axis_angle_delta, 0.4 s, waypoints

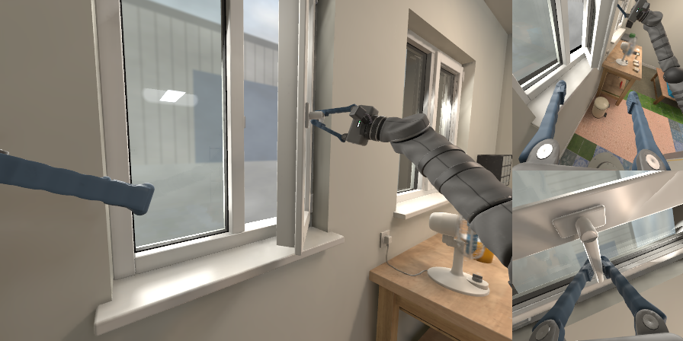R 806 -103 1591, 63 74 25, -7 -26 96, 8. L 358 219 1438, 77 -51 -38, -54 -84 3, 124. Camera 112 11 1491, 99 11 -10, 11 -99 0

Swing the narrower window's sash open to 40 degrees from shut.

right position: -0.2 -0.7 0.3; rotation: 0.05 -0.19 0.98 1.5; gripper: 0.0
left position: -0.1 0.0 0.0
